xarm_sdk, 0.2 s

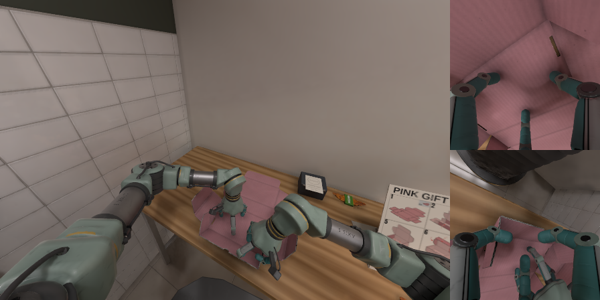R 367 56 882, -9 39 -92, 18 91 37, 45, tips 0 -30 132, 27 16 133, -27 15 132. L 490 158 817, 0 -1 -100, 13 99 -1, 93, tips 0 54 147, 45 -29 146, -49 -27 146. Base. Camera 105 34 1427, 79 32 -52, 38 -93 0
right.set_servo_cartesian([366.9, 56.1, 881.8, 157.9, -8.8, 172.3])
right.set_gripper_position(272)
right.move_thumb(0.0, -30.3, 132.2)
right.move_index(26.8, 15.5, 132.5)
right.move_middle(-26.6, 15.4, 132.4)
left.set_servo_cartesian([490.4, 158.1, 817.1, -179.4, 0.0, 172.4])
left.set_gripper_position(558)
left.move_thumb(0.0, 54.1, 146.5)
left.move_index(44.7, -29.5, 146.4)
left.move_middle(-49.3, -27.0, 146.4)
base.move(0.0, 0.0, 0.0)

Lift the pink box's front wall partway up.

right.set_servo_cartesian([402.7, 52.0, 888.5, 157.7, -5.5, 172.4])
right.move_thumb(0.0, -29.7, 132.0)
right.move_index(26.9, 15.7, 132.4)
right.move_middle(-26.1, 15.8, 132.2)
left.set_servo_cartesian([488.4, 159.3, 804.6, -180.4, 0.0, 172.4])
left.set_gripper_position(536)
left.move_thumb(0.0, 54.0, 146.7)
left.move_index(41.7, -27.5, 147.4)
left.move_middle(-46.3, -29.0, 147.5)
base.move(0.0, 0.1, 0.0)
